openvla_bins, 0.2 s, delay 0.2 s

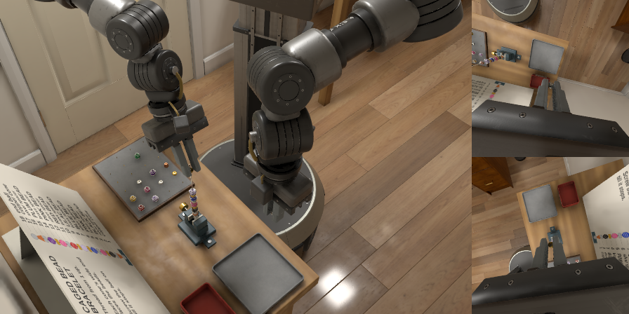R -88 20 1025, 25 83 50, -79 48 -38, 11. L 65 94 911, 0 63 78, 67 58 -46, 11. Base. Camera 1045, 0 -63 -78

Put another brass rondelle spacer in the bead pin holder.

125 118 122 128 128 128 17 128 128 128 128 128 128 1 128 128 128
